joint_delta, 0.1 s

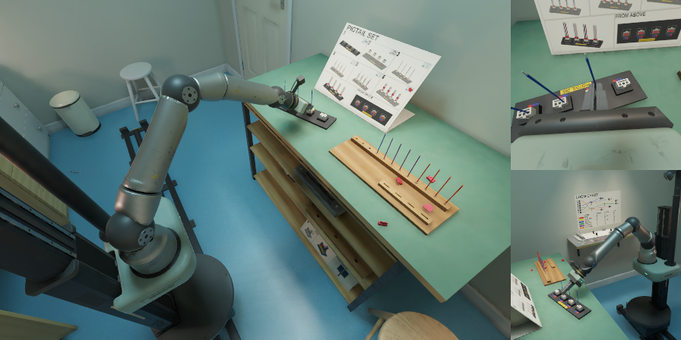R joints -34 49 -24 77 9 3 13, 811 225 62, 82 8 -57, 9 -100 0, 2. Torso joints 377. Base. Camera 224 -435 697, 26 58 -77, 87 -49 -8

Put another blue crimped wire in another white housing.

R501506501501501493501498
